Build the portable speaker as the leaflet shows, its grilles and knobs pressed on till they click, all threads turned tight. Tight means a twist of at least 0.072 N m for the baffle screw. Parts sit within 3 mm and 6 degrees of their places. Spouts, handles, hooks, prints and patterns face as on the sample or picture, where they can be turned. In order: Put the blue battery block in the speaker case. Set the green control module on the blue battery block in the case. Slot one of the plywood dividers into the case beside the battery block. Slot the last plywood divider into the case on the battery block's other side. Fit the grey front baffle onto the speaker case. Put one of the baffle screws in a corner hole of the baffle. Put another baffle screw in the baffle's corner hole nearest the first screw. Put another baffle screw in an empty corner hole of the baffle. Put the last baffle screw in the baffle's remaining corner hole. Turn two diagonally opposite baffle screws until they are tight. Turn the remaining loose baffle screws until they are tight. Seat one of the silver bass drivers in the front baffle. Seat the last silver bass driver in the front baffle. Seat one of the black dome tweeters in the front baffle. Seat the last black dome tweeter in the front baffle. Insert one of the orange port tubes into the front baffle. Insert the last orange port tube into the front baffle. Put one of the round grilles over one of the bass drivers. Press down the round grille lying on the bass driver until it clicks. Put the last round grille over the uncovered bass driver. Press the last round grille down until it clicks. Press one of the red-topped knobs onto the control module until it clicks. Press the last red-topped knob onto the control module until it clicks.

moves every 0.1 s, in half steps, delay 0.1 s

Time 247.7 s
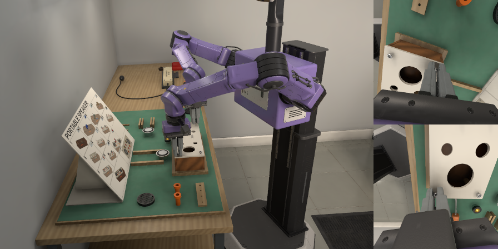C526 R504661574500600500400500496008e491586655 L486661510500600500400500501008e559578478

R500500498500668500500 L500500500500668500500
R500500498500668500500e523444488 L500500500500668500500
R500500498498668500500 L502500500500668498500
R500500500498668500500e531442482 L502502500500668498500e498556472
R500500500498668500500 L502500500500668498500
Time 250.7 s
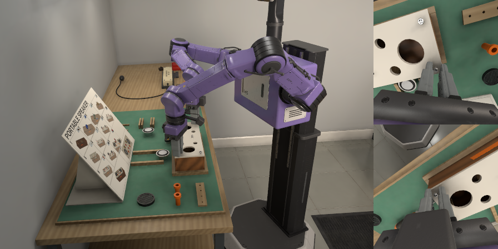C526 R504661574500600500489500401015e487601656 L486661510500600500483500401015e558564495

R500500500498332500500e494552502 L500498500500332500500e493472573
R500500500500332502500 L500498500500332500500
R500500500500332502500e496554496 L500500500500332500500
R500500500500348502500 L500498498500350500500
R500500500500432500500 L500500498500432500500
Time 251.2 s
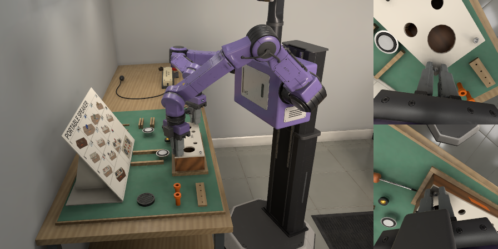C526 R504661574500600500584500446015e487611656 L486661510500600500581500442015e556559509

R500500500500528500492e500492500 L500498500500530500492
R500500500500610500500 L500500500500610500500
R500500498500650500500e502458504 L500500500500650500500e507520425
R500500498500664500500 L500500500500662500497
R500500498500668500497e504454502 L500500500500666500500
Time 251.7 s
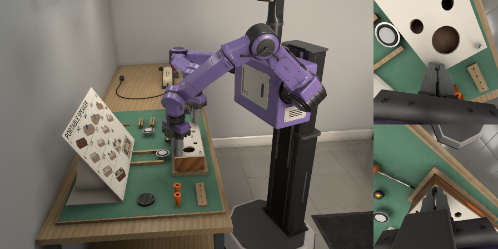C526 R504661574500600500556500417008e487607656 L486661510500600500551500414008e557561502

R500500500500668500504 L500500500500668500500
R500500500500668500500e508450497 L500500500502668500500
R500500500500668500500 L500500500502668498500
R500500500500668500500e510452497 L500500500500668498500e505548429
R500500500500668500500 L500500500500668500500
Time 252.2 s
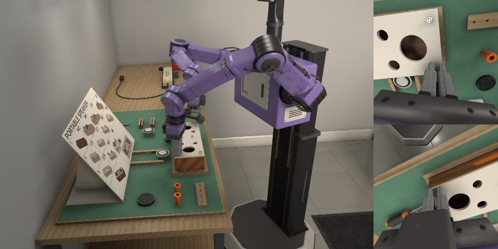C526 R504661574500600500460500408008e488596656 L486661510500600500455500411007e558568488

R500500500500668500500e512452495 L500500500500668500500
R500500500500668500500 L500500500502666500500
R500500500500668500500e516450493 L500500500502666500500
R500500500500668500500 L500500500502666500500
R500500500500668500500e519448491 L500500500500668500500e503558458
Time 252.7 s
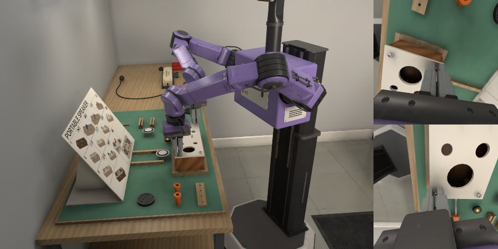C526 R504661574500600500400500496008e491587655 L486661510500600500400500501007e559578478

R500500500500668500500 L500500500500668500500
R500500500500668500500e523444486 L500500500500668500500
R502500500500668500500 L502500500500668500500
R502500500500668500500e529442482 L502500500500668500500e500554474
R502500500500668500500 L502500500500668500500
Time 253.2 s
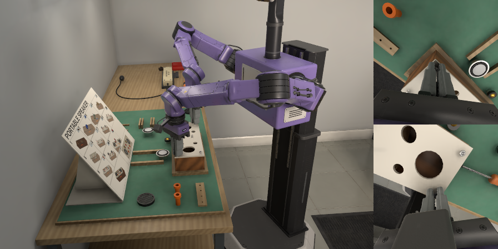C526 R504661574500600500452500588008e496575652 L486661510500600499457500590007e559588472

R502500500500652500500e532446478 L502500500502652500500
R502500500500568500500 L502500500502568500500
R502500500500472500510e490516507 L500500500502472500507e498494502
R500500500500390500507 L500500500500390500500
R500500500500350500500e466562523 L500500500500350500500e499458520
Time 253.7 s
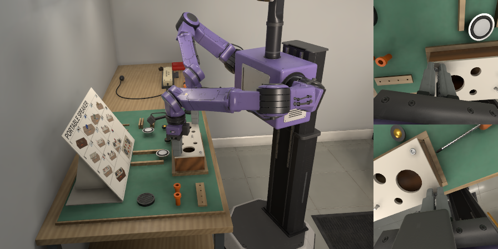C526 R504661574500600500506500600017e498572650 L486661510500600500512500599014e559592470

R498500500500336500500 L500500500500336500500
R498500500500334500500e469564520 L500500500500334500500
R500500500500332500500 L500498500500332500500
R500498500500332500500e475562516 L500498500500332500500e498450532
R500498500500332500500 L500498500500332500500
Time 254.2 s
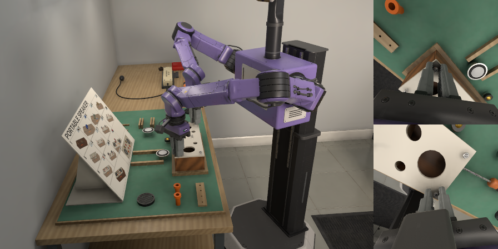C526 R504661574500600500415500553015e493583654 L486661510500600500418500557014e559581475

R500500500500332500500e479560512 L500500500500332500500
R500500500500332500500 L500500500500332500500
R500500500498332500500e485556509 L500498498500332500500
R500500500498332500500 L500498498500332500500e498450552
R500500500500332500500 L500498500500332500500
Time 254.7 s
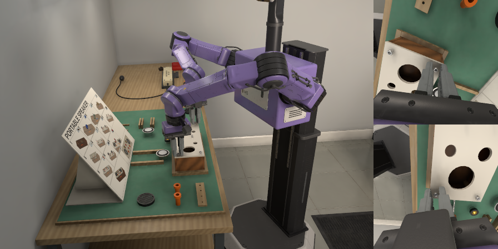C526 R504661574500600500415500447015e489594656 L486661510500600500413500452014e559571484

R500500500500332502500e488554503 L500500500500332500500
R500500500500332502500 L500498500500332500500
R500500500500332500500 L500498498500332500500e495462569
R500500500500334500500 L500498500500332500500
R500500500500334500500e494554502 L500498500500332500500
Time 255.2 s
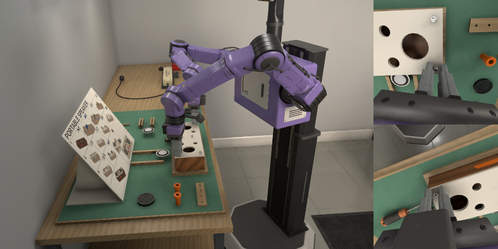C526 R504661574500600500511500401015e487603656 L486661510500600500505500400014e558563497

R500500500500332500500 L500500500500332500500
R500500500500332500500 L500500498500332500500
R500500500500340500500e498550498 L500498500500342500500e493484571
R500500500500382500500 L500498498498382500500
R500500500500430500500
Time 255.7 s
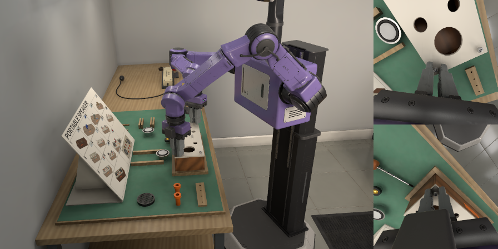C526 R504661574500600500593500464015e486613656 L486661510500600500591500459014e556559511

hold
L500500500
hold
hold
R500500500500550500492 L500500500500550500492
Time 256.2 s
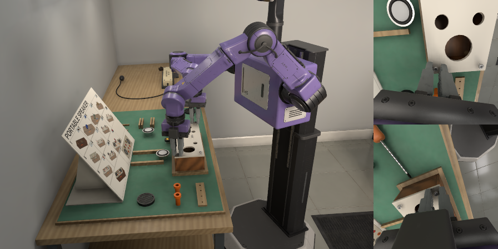C526 R504661574500600500599500484015e486614656 L486661509500600500598500479014e556559513

R500500500500600500500e500470506 L500500500500598500500
R500500500500642500500 L502500500502642500500
R500500500500660500497e504452502 L502502500502660500500
R500500500500666500500 L500500500502666500500
R500500500500668500500e504454502 L500500500500666500500e506530417
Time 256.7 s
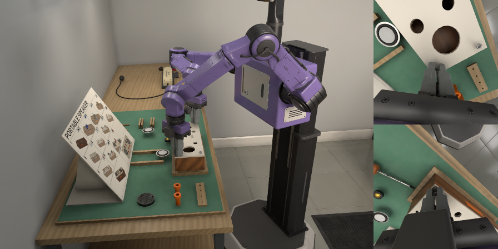C526 R504661574500600500565500424008e487606656 L486661510500600500560500420008e557561502

R500500500500668500500 L500500500500668500497
R500500500500668500500e506456500 L500502500500668500500
R500500500500668500500 L500502500502668500500
R500500500500668500500e510452495 L500500500502666500500
R500500500500668500500 L500500500502666500500
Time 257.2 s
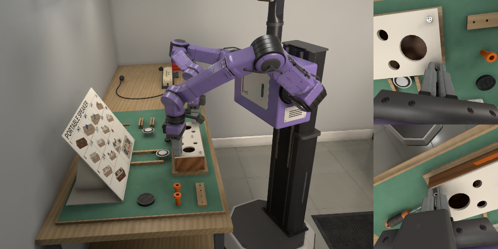C526 R504661574500600500460500408008e488597656 L486661510500600499455500411007e558568488

R500500498500668500500e512450493 L500502500500668500500e504554440
R500500498500668500500 L500500500500668500500
R500500498500668500500e515448491 L500500500500668500500
R500500498500668500500 L500500500502668500500
R500500498500668500500e519448489 L500502500502668500500e501558458
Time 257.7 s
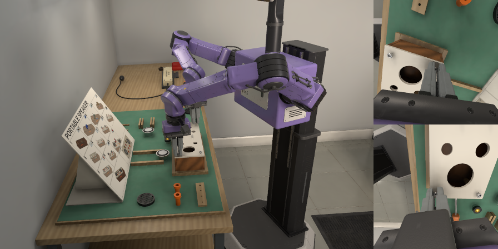C526 R504661574500600500400500496008e491587655 L486661510500600499400500501007e559578478

R500500498500668500500 L500502500502668500500
R500500498500668500500e523446486 L500502500500666500500
R500500498500668500500 L500502500500666500500
R500500498500668500500e529442482 L500500500500668500500e500554474
R500500498500668500500 L500502500500668500500
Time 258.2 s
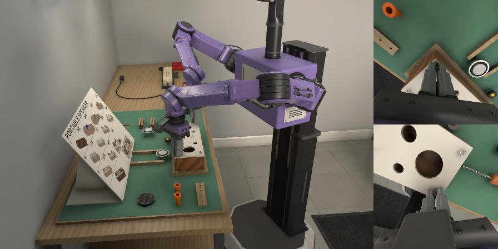C526 R504661574500600500452500588008e496576652 L486661510500600500457500590007e559588472

R500500498500652500500e533444480 L500502500502652500500
R500500500500570500500 L500500500502568500500
R500500500500472500507e490514507 L500500500502472500507e500494502
R500500500500392500500 L500500500500390500500
R500500500500350500500e466560523 L500500500500352500500e499458518
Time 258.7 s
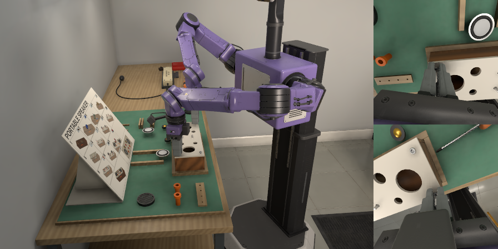C526 R504661574500600500506500600015e498572650 L486661509500600500511500599014e559592470

R498500500498336500500 L500500500500338500500
R498500500498332500500e470566522 L500500500500334500500e500452524
R500500500500332500500 L500500500500332500500
R500500500500332502500e475560514 L500500500500332500500
R500500500500334502500 L500498500500332500500
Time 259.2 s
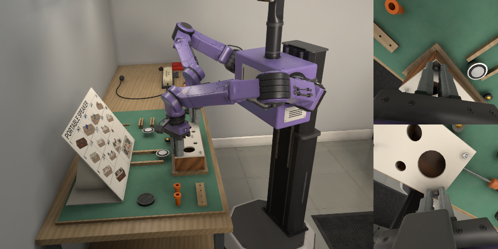C526 R504661574500600500415500553015e492583654 L486661510500600500418500558014e559582475

R500500500500332500500e481560511 L500498500500332500500e499448538
R500500500500332500500 L500498500500332500500
R500500500500332500500e484556507 L500500498500332500500
R500500500500332500500 L500500498500332500500
R500500500500332500500e488556507 L500498498500332500500e496452556
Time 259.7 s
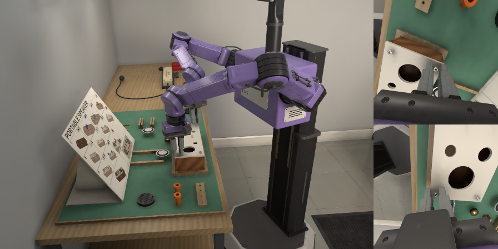C526 R504661574500600500415500447015e489594656 L486661510500600500412500452014e559572484

R500500502500332500500 L500498500500332500500
R500500502500332500500e490554505 L500498500500332500500
R500500500500332502500 L500498500500332500500
R500500500500332500500e492552503 L500498498500332500500
R500500500500332500500 L500498498500332500500e495470573
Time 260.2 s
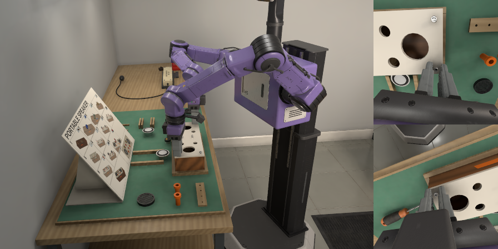C526 R504661574500600500511500401015e487603656 L486661510500600500505500400014e558563497

R500500500500334500500 L500500500500332500500
R500500500500334500500 L500500500500332500500
R500500500498350500500e498544498 L500500500500348500500
R500500500500430500500 L500498500500432500500
R500500500500528500492e500496500 L500498500500530500492
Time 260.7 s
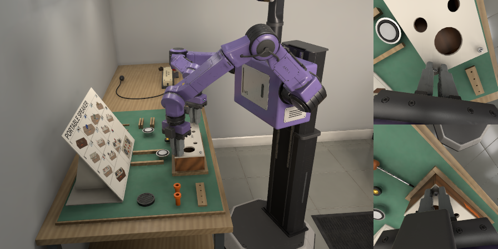C526 R504661574500600500593500462015e487612656 L486661510500600500591500458014e557560510

R500500500500608500500 L500500500500610500500
R500500498500650500500e502458504 L500500498500650500500e504516423
R500500498500662500500 L500500498500662500500
R500500498500666500497e504452502 L500500498500666500497
R500500498500668500504 L500500498502668500500
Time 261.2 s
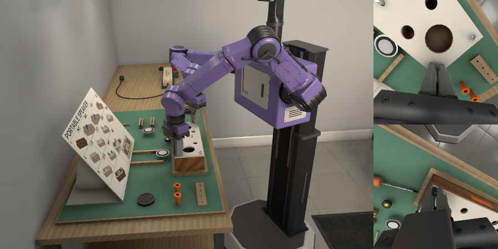C526 R504661574500600500546500411008e487605656 L486661510500600499542499409007e557562499

R500500498500668500500e508450497 L500500500502668500500
R500500500500668500500e508454499 L500500500502668500500
R500500500500668500500 L500500500502668500500
R500500500500668500500e510452495 L500500500502668500500e503552436
R500500500500668500500 L500500500502666500500
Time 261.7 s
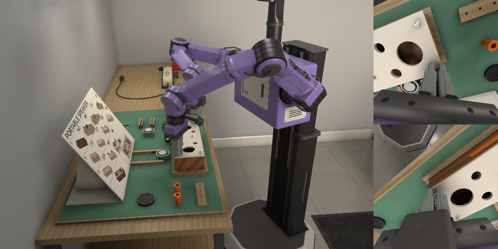C526 R504661574500600500441500419008e489595656 L486661510500600500436500423007e559570485

R500500500500668500500e514448493 L500500500502666500500
R500500500500668500500 L500500500500666500500
R500500500500668500500e517448491 L500500500500668500500e503558454
R502500500500668500500 L500500500500668500500
R502500500500668500500e521448486 L500500500502668500500
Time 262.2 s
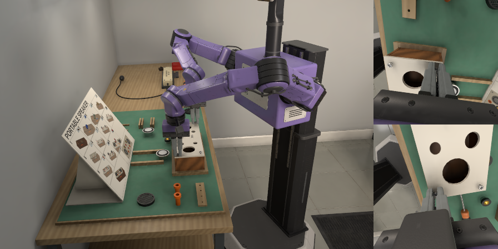C526 R504661574500600500402500518008e492585654 L486661510500600499403500523007e559581476

R502500500500668500500 L500500500502668500500
R502500500500668500500e525444482 L502500500502668500500
R502500500500668500500 L502500500500668500500e500554474
R502500500500668500500 L502500500500668500500
R502500500500660500500e536440475 L502500500500660500500
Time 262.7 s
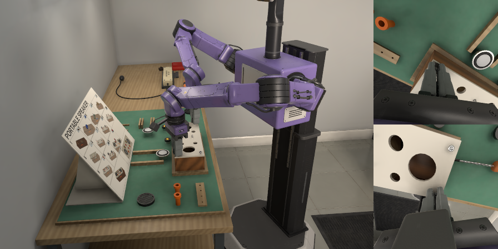C526 R504661574500600500484500599008e497573651 L486661510500600499489501599007e559591470

R502500500500620500500 L502500500502618500500
L502500500502570500500
hold
hold
hold
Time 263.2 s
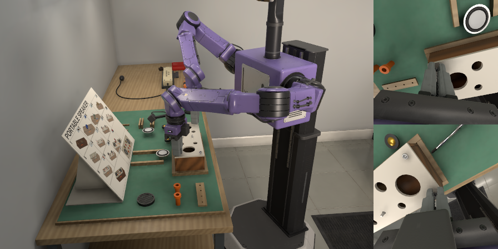C526 R504661574500600500535500594008e501568649 L486661510500600500540500592007e559595469

hold
R502500498500450500510 L502500500500450500508
R502500498500400500507e473542518 L502500500500400500500e501472510
R500500500500358500500 L500500500500356500500
R498500500500340500500e462566527 L500500500500340500500e499456518
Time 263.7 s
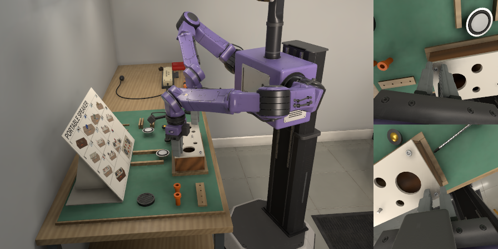C526 R505661574500600500508500600015e498572650 L487661509500600500514500599015e559592470

R496500502500336500500 L498500500500334500500
R498500500500334500500e469564520 L500500500500332500500
R500500500500332500500 L500498498500332500500
R500500500500332500500e475562514 L502498500500332500500e498450532
R500500500500332500500 L500498500500332500500
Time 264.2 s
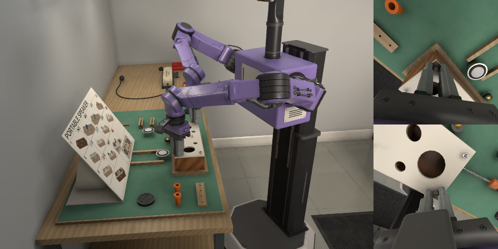C526 R504661574500600500415500553015e492584654 L486661510500600500418500557015e559582475

R500500500500332500500e479560512 L500500500500332500500
R500500500500332500500 L500500500500332500500
R500500500500332502500e484556507 L500498498500332500500e498450548
R500500500500332502500 L500498500500332500500
R500500500500332502500e488552503 L500498500500332500500
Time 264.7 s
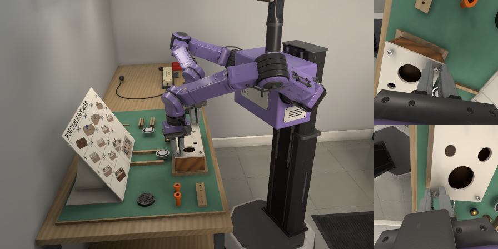C526 R504661574500600500415500447015e489594656 L486661510500600500412500452015e559572483

R500500500500332500500 L500498500500332500500
R500500500500332500500e490554503 L500498500500332500500e495456565
R500500500500332500500 L500498498500332500500
R500500500500332500500e492554503 L500500498500332500500
R500500500500332500500 L500500498500332500500
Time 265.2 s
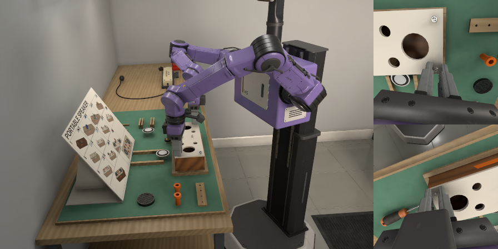C526 R504661574500600500511500401015e487604656 L486661510500600500505500400015e558563496

R500500500500334500500e496552500 L500500500500332500500e493474575
R500500502500334500500 L500498500500332500500
R500500500500350500500e498550498 L500498500500350500500
R500500500500430500500 L500498500500432500500
R502500500500528500491 L500500500500530500491
